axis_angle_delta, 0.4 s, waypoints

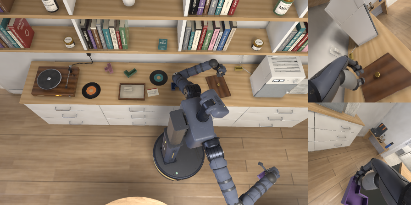R 496 -409 117, 0 0 -100, 97 26 0, 0, tips 16 39 125, 24 52 126, 7 53 126, -10 43 56, -22 42 51. L 437 446 157, 0 0 -100, -100 0 0, 12, tips 15 -33 124, 24 -60 125, 6 -60 125, -10 -40 66, -22 -39 59. Base. Camera -376 -431 1829, 10 41 -91, 97 -24 0

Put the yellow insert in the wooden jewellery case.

right position: 0.0 0.1 0.1; rotation: -0.05 0.15 -0.99 0.7; gripper: 0.0; thumb: 0.3 1.7 -0.7; index: -0.2 -0.9 -0.3; middle: -0.1 -0.7 -0.4; ring: 0.0 0.0 0.0; little: 0.1 -0.1 0.1
left position: -0.1 0.0 0.1; rotation: -0.41 -0.91 -0.04 0.1; gripper: 1.2; thumb: 0.0 0.0 0.0; index: 0.0 0.0 0.0; middle: 0.0 0.0 0.0; ring: 0.0 0.0 -0.1; little: 0.0 0.0 -0.1
base: 0.1 0.0 -7.0
